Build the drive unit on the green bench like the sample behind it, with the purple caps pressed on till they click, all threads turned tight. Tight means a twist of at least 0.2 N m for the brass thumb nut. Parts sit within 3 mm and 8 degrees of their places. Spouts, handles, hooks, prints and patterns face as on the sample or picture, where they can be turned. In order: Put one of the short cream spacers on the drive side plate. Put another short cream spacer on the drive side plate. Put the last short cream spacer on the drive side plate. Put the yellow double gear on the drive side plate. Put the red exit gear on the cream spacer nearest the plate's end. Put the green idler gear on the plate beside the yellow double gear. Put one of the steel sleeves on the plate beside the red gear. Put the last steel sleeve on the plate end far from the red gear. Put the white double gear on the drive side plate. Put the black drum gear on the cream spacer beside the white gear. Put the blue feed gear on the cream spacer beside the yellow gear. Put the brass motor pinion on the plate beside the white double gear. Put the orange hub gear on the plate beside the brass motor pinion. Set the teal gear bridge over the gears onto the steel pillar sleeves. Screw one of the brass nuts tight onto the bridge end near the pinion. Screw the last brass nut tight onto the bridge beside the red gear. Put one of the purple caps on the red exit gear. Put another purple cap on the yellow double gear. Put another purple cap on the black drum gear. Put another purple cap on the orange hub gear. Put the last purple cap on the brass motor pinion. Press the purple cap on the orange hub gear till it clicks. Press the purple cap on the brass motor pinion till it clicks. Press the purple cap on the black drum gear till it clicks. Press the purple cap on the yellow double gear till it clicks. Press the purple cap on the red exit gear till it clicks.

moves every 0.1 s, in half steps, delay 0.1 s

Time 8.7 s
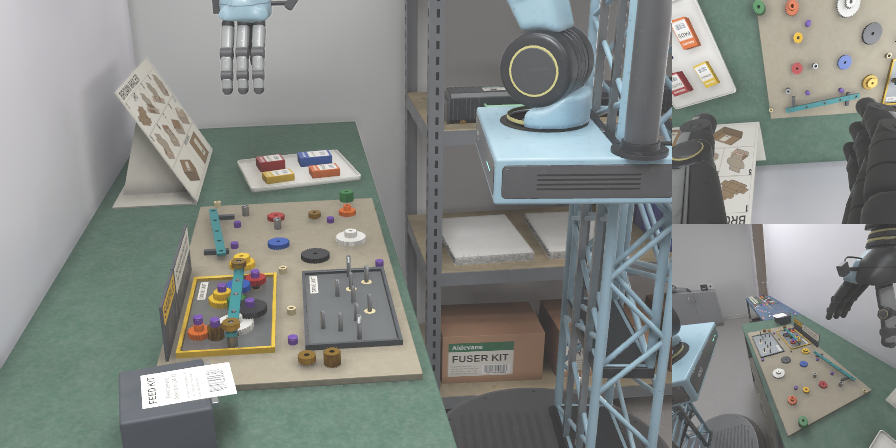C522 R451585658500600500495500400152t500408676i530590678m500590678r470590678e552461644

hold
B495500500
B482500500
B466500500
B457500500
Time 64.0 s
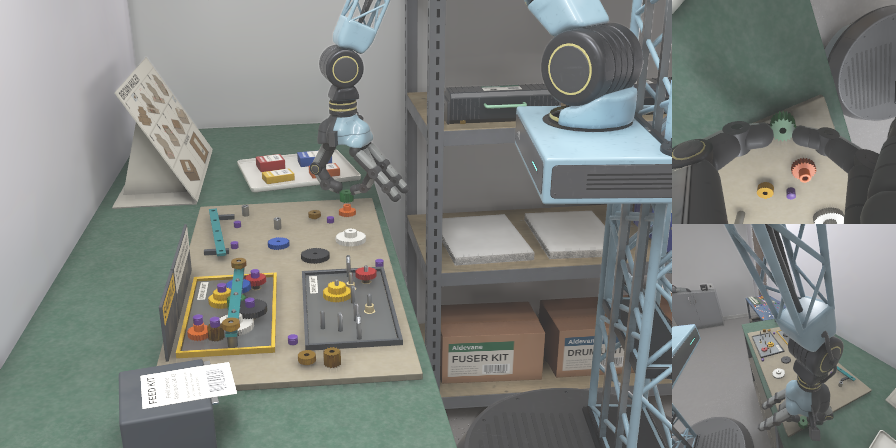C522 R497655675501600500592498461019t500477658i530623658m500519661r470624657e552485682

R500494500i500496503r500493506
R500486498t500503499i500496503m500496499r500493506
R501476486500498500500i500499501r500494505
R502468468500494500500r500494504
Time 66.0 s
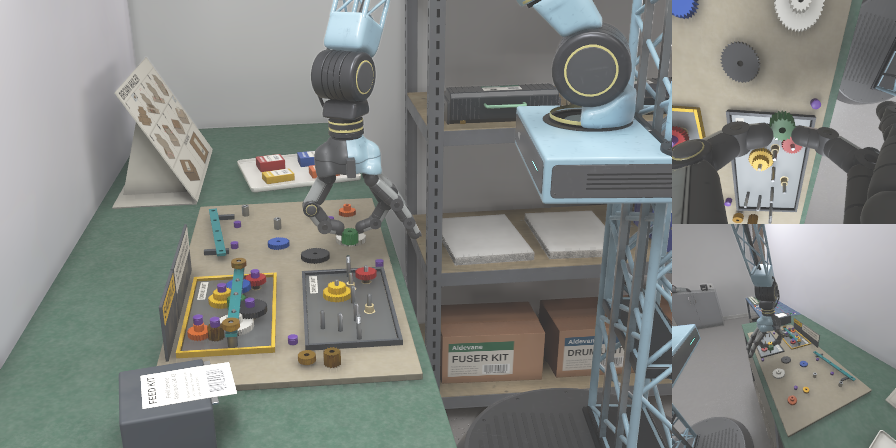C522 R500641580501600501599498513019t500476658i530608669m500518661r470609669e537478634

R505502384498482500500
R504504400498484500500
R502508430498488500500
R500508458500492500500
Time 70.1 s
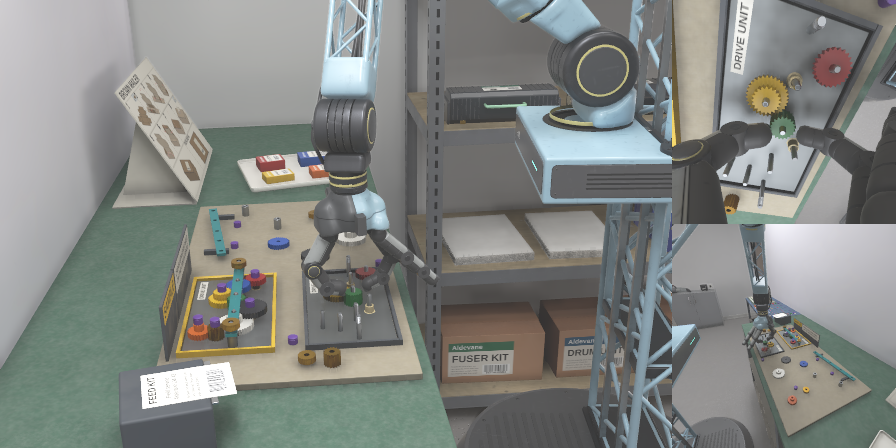C522 R501653550502600500595498530026t500475658i530619662m500524661r470625657e522491613

R482470539500506500500i500506494
R470470566500510500500
R461472590500516500500
R452480605500518500500
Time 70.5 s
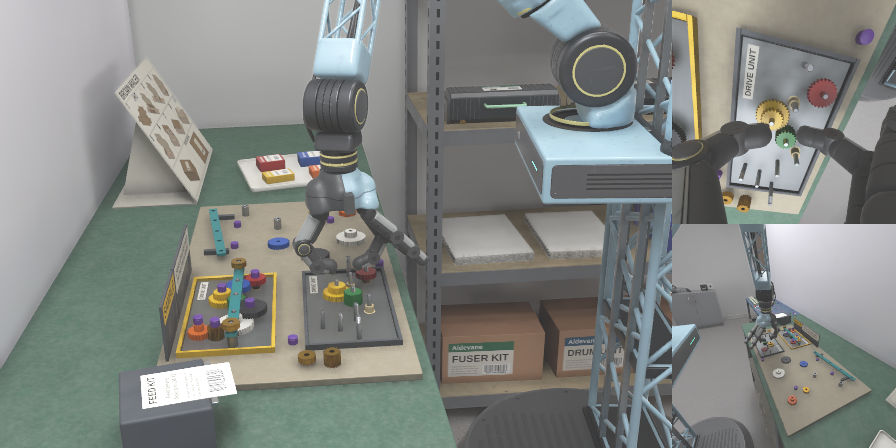C522 R496646560502600500597498524026t500475658i530618662m500524661r470625657e526487621

R449490613500520500500
R445496615500520500500
R447500615500520500500
R447500615502520500500
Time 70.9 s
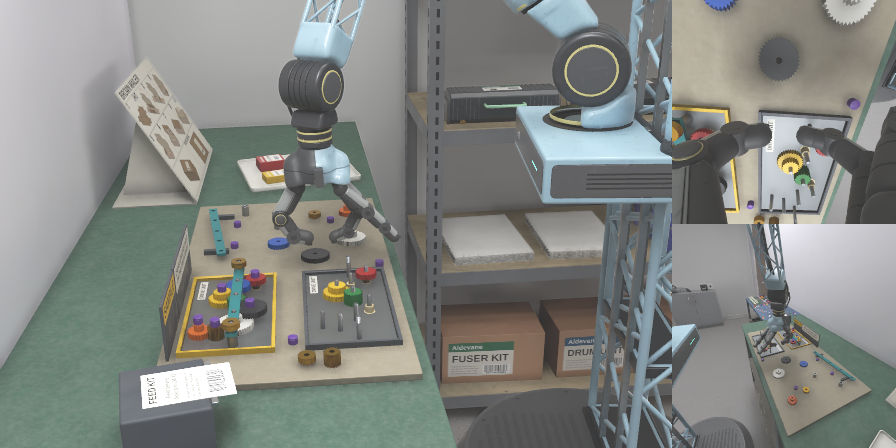C522 R486644584502600500600498509026t500475658i530619662m500524661r470625657e529484637

R447500615502520500500
R447500615500520500500
R447504617500520500500
R447508617502520502500
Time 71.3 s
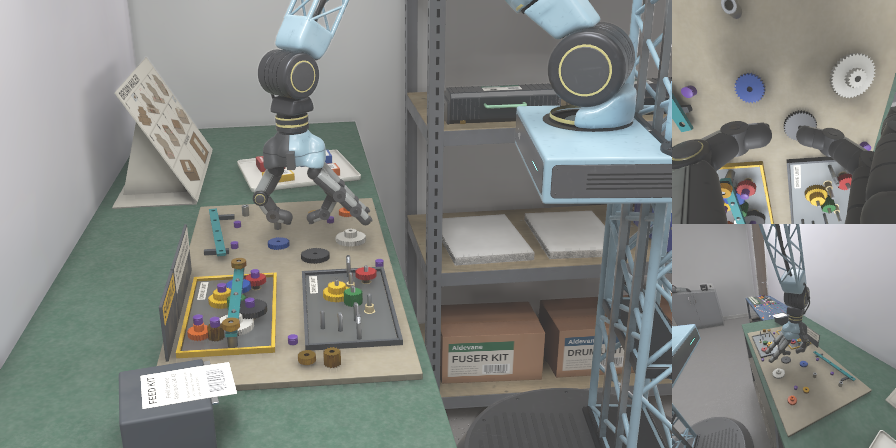C522 R474644608502600499600498495026t500475658i530619662m500524661r470625657e531486652

R450514607502520502500
R456520596502518500500
R466522576500514500500
R477518551500508502500
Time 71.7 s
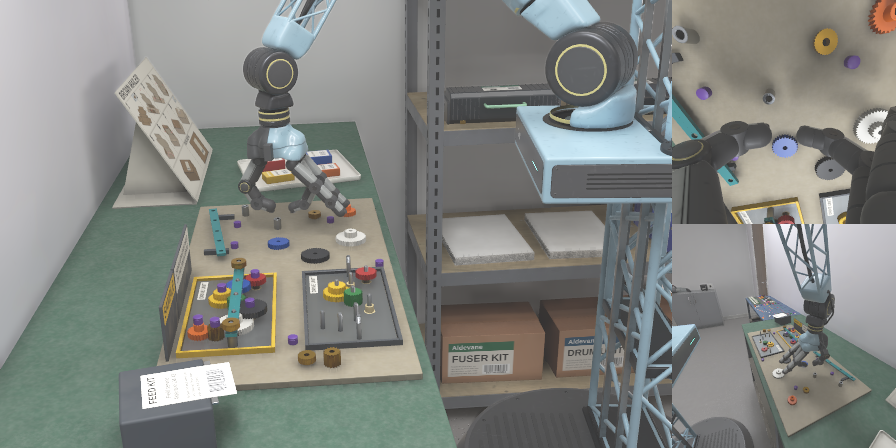C522 R464648630502600499598498481026t500475658i530619662m500524661r470625657e531491663

R489510525502504502500
R495504510
hold
hold
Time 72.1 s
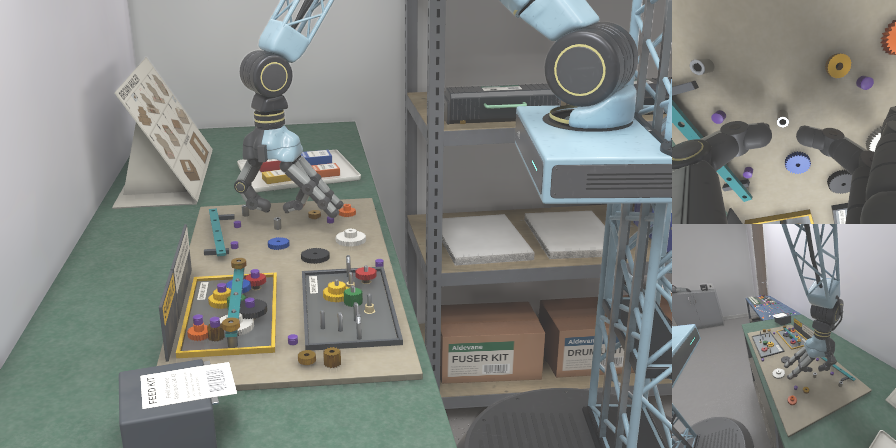C522 R462650635502600499598498478026t500475658i530619662m500524661r470625657e530494667

hold
R500504500m500498499
R500510500t500502499i500504497m500496498r500496503
R500514500t500501500i500506495m500498500r500500499
R500516498t500501499m500498499r500501500
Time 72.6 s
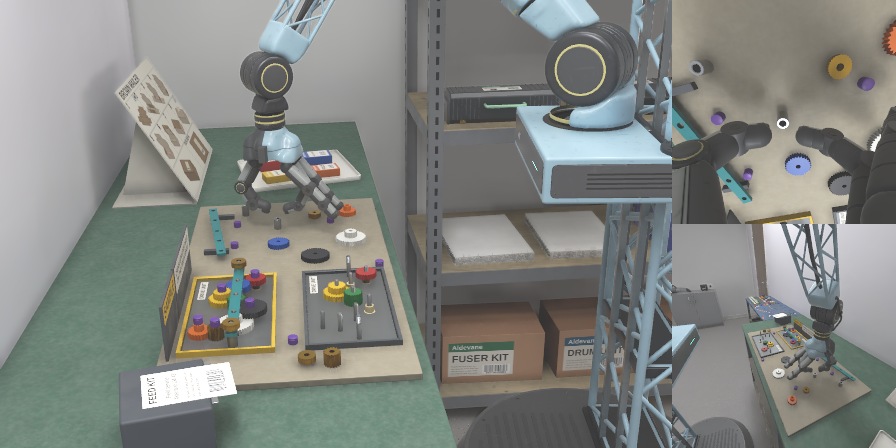C522 R462651636501600500598499478024t500475658i530619662m500522660r470624658e530494667

R502516498t500502499i500499500m500498499r500497503
R502514500t500500499i500501499m500499500r500501500
R500508500t500501500i500499501m500498500r500497503
R500504500i500503498m500501501r500502498
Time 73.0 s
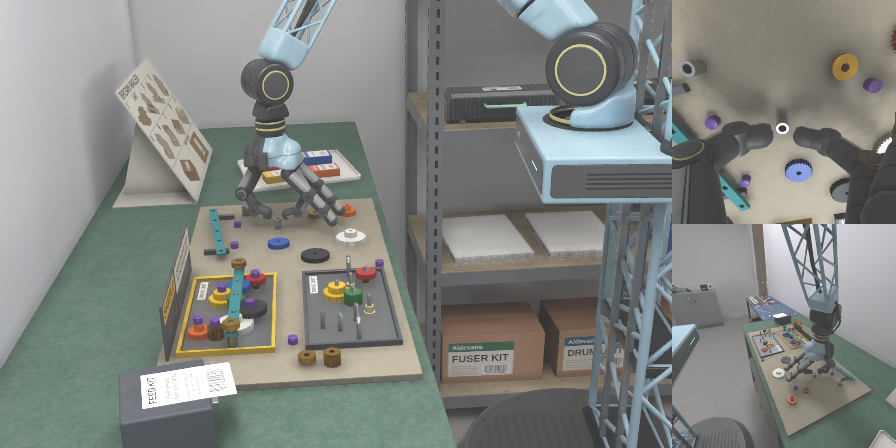C522 R462654635501600500598499478020t500477657i530622659m500520659r470622659e528496666

R500502500
hold
hold
Rt500502500m500499500
